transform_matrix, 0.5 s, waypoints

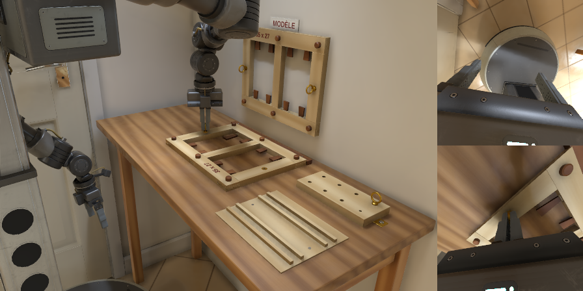R 483 10 841, 0 0 -100, 81 -59 0, 4. L 139 172 540, 11 -15 -98, 0 -99 15, 110. Base. Camera -198 -891 1270, 58 71 -41, 77 -63 0
right matrix: 0.589 0.808 -0.001 0.483 0.808 -0.589 0.000 0.010 -0.001 -0.001 -1.000 0.841; gripper: 0.004
left matrix: 0.994 -0.002 0.109 0.139 0.014 -0.989 -0.146 0.172 0.108 0.146 -0.983 0.540; gripper: 0.110
base: 0.000 0.000 0.000

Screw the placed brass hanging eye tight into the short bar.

right matrix: 0.994 -0.105 -0.002 0.483 -0.105 -0.994 -0.001 0.010 -0.002 0.001 -1.000 0.839; gripper: 0.000
left matrix: 0.994 -0.002 0.108 0.139 0.013 -0.989 -0.145 0.172 0.108 0.146 -0.983 0.540
